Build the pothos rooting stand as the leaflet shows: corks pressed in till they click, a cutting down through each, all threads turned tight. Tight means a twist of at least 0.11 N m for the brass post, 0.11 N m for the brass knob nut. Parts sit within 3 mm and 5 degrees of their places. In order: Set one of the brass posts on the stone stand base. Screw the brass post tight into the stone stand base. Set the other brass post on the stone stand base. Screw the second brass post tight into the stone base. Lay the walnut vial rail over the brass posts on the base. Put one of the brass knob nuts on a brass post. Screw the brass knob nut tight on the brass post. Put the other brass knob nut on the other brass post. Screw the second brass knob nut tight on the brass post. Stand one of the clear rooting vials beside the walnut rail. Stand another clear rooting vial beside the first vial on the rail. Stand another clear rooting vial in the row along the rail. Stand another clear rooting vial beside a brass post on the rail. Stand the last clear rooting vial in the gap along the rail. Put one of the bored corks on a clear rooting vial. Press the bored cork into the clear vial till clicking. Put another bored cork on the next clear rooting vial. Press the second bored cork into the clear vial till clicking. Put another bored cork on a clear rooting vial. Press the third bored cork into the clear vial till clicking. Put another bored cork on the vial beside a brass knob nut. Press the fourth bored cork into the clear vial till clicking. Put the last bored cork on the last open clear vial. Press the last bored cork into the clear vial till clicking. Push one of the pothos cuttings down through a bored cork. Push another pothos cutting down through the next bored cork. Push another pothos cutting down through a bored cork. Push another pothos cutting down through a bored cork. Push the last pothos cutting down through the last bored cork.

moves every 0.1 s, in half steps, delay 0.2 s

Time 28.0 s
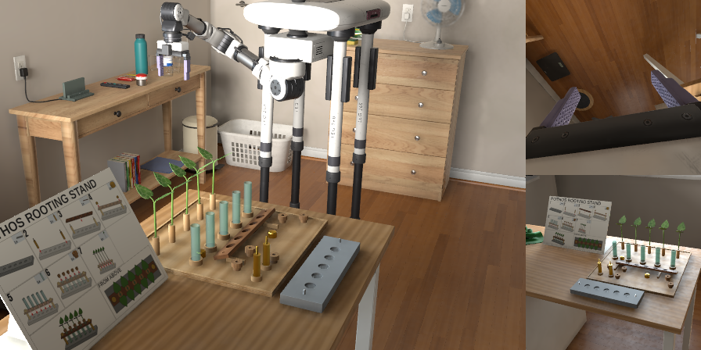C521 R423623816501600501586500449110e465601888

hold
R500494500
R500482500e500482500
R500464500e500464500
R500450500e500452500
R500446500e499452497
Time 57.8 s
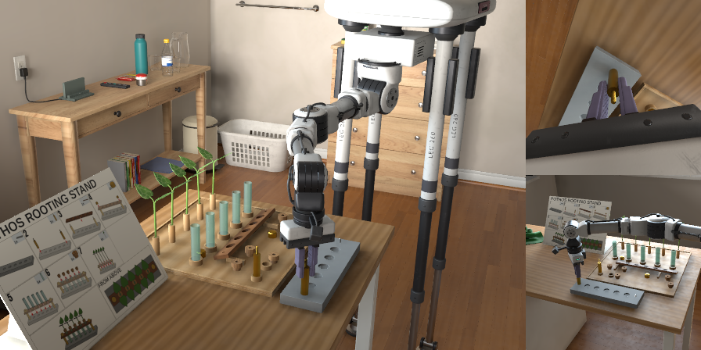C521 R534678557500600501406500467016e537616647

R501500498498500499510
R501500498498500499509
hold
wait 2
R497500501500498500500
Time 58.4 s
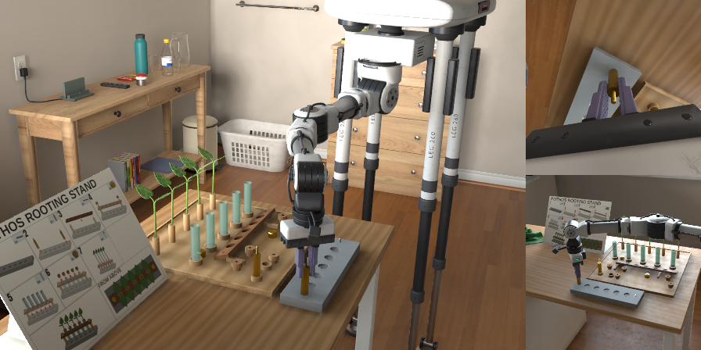C521 R534678556500600500405500468026e537616647

R499500502500494500500
R500500500499466502500
R500500500499432502500
R500500500500400500500e501496498
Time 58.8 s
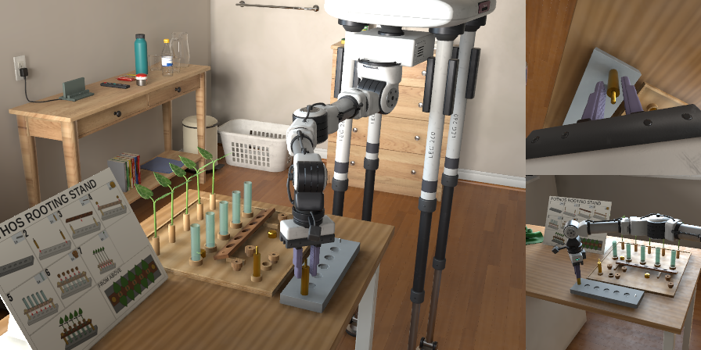C521 R534678557500600500407500464025e537616647

R500502500502382501500
R500500500499376502500
R500500500500374500500e500496500
R498500499500374500500
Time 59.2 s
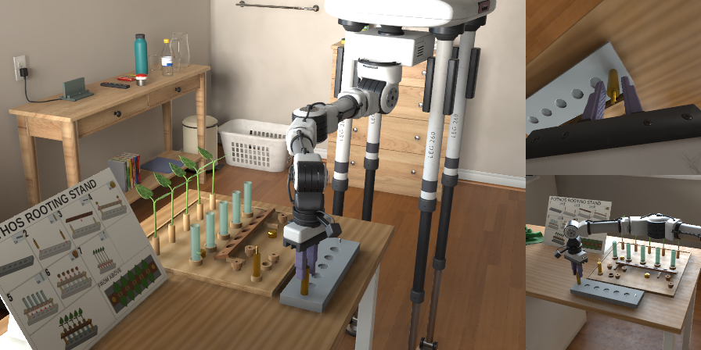C521 R534678556500600500463500407025e537616647

R501500498499374502500
R500500500499374502500e497498501
R499500502502374501500
R500500500502374501500
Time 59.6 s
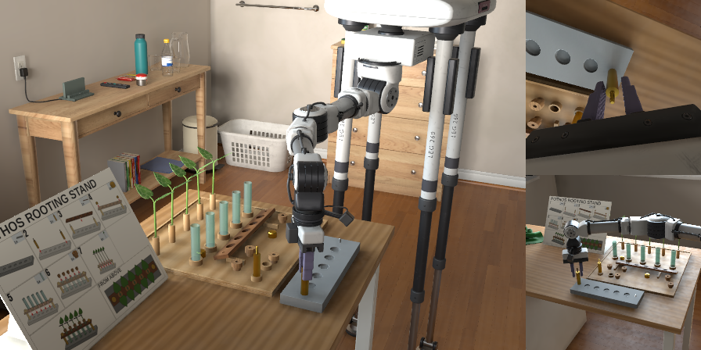C521 R534678556500600500538500408025e537616648

R500500500500372500500e501498498
R500500500499372502500
R500498500499374502500
R502500501499374502500e498498499
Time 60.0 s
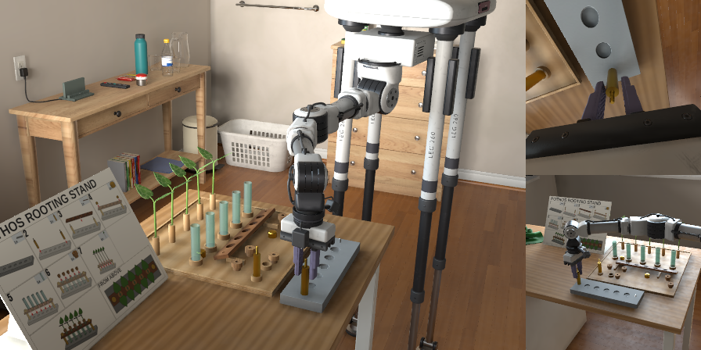C521 R534678557500600500598500482025e537616647

R500500500502374501500
R500500500502374501500
R500502500500374500500e499500502
R498500499499374502500
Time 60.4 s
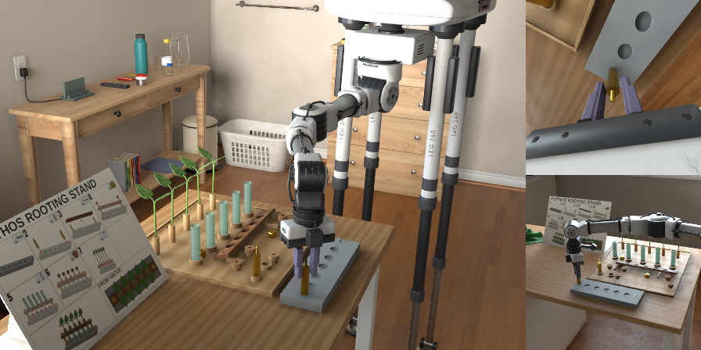C521 R534677557500600500583500556025e537616647

R498498499499374502500
R503498499500374500500e501496503
R500500500500374500500
R500500500499374502500
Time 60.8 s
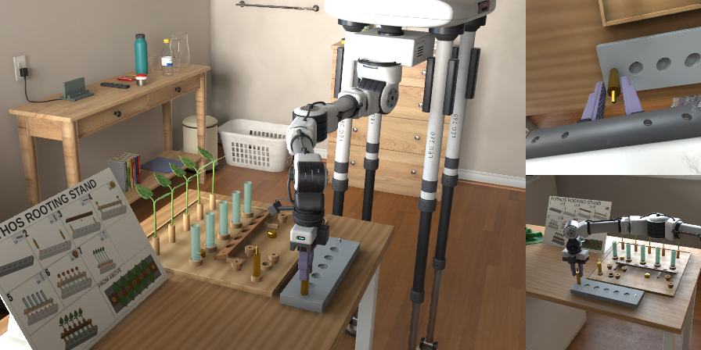C521 R534678556500600500509500600025e537615647

R500500500499376502500
R500500500499388502500e497496501
R499502502500408500475
R500500500500444500500
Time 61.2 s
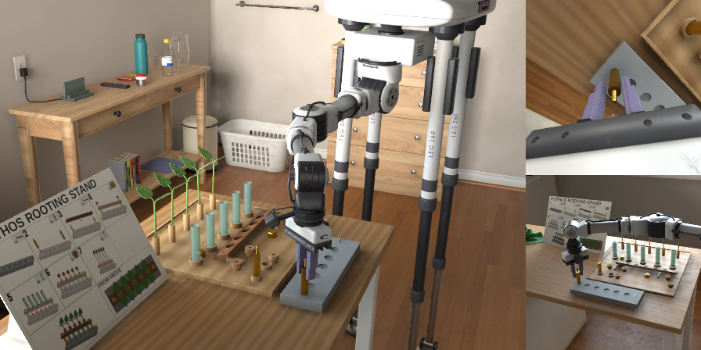C521 R534678556500600500429500571025e537615647

R500500500500478500500
hold
hold
hold
